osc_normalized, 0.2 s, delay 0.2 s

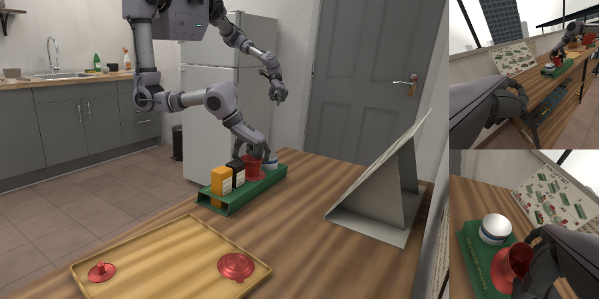R 452 -234 90, 0 0 -100, 95 32 0, 38, tips 14 12 117, 24 85 120, 5 45 64, -12 43 57, -28 39 52. L 330 331 167, -13 -43 -89, -80 57 -16, 0, tips 33 -78 95, 26 -111 121, 5 -40 64, -11 -38 59, -27 -36 55. Base. Camera 754 -1034 435, -42 84 -34, 89 45 3

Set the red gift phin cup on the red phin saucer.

[0.000, 0.000, 0.000, 0.000, 0.000, 0.000, 0.52, 0.000, -0.007, 0.001, 0.006, 0.009, -0.002, 0.000, 0.000, 0.000, 0.000, 0.000, 0.000, 0.000, 0.000, 0.000, 0.000, 0.000, 0.000, 0.000, 0.000, 0.000, 1.00, 0.000, 0.000, 0.000, 0.000, 0.000, 0.000, 0.000, 0.000, 0.000, 0.000, 0.000, 0.000, 0.000, 0.000, 0.000, 0.000, 0.000, 0.000]
